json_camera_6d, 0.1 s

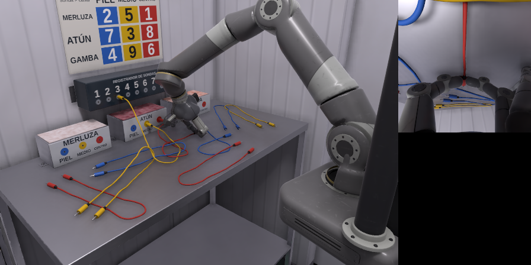R -8 0 1216, 33 68 65, -62 -37 69, 5, tips 0 -16 157, 30 122 160, 0 12 160, -30 121 160. Base. Camera 475, -2 -92 -39
{"arm": {"position": [-0.008, 0.000, 1.216], "rotation": [-0.716, 0.631, -0.300, -0.617, -0.371, 0.694], "gripper": 0.005, "thumb": [0.000, -0.016, 0.157], "index": [0.030, 0.122, 0.160], "middle": [0.000, 0.012, 0.160], "ring": [-0.030, 0.121, 0.160]}, "base": [0.000, 0.000, 0.000]}

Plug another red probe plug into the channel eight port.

{"arm": {"position": [-0.008, 0.001, 1.217], "rotation": [-0.715, 0.632, -0.299, -0.618, -0.371, 0.693], "gripper": 0.000, "thumb": [0.000, -0.013, 0.156], "index": [0.030, 0.118, 0.163], "middle": [0.000, 0.006, 0.157], "ring": [-0.030, 0.118, 0.162]}, "base": [0.000, 0.000, 0.000]}
